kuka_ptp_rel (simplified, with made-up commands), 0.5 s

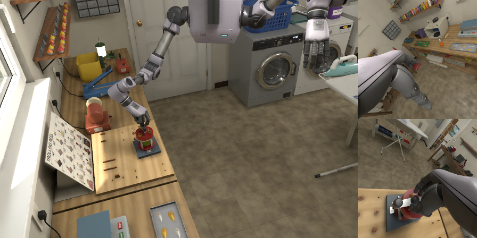R joints 27 23 81 60 -105 -80, 508 -334 184, 0 0 -100, 5 100 0, 30, tips 15 24 124, 22 69 125, 5 69 125, -11 40 66, -27 38 60. L joints -23 142 75 -27 43 166, 592 425 635, 0 0 -100, -100 0 0, 96, tips 15 12 123, 26 -105 124, 5 -106 125, -16 -106 122, -40 -102 103. Torso joints 754. Base. Camera 1687 240 1127, -77 -24 -59, -24 97 -7

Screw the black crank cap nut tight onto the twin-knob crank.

R: PTP_REL {A1 -0.76, A2 0.16, A3 0.60, A4 -0.08, A5 1.89, A6 2.12}
R: GRIP(3.9)
R: SET_thumb({thumb_x 0.0, thumb_y 7.4, thumb_z 0.8})
R: SET_index({index_x 0.0, index_y -9.5, index_z 0.1})
R: SET_middle({middle_x 0.0, middle_y -9.6, middle_z 0.1})
